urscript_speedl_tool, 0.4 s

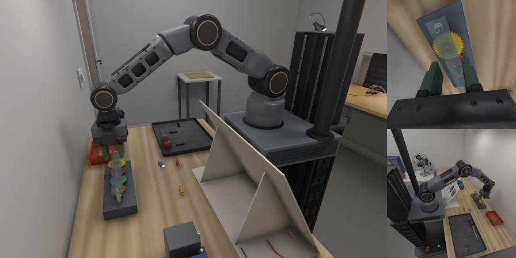R -254 379 626, 1 100 0, 99 -1 16, 36. Base. Camera 498, 0 43 90, 100 1 0

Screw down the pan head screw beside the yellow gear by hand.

speedl(in_tool([0.084, -0.007, -0.001, 0.01, -0.01, -2.00]), a=5)
rq_move(157)
set_base([0.000, 0.000, 0.000])
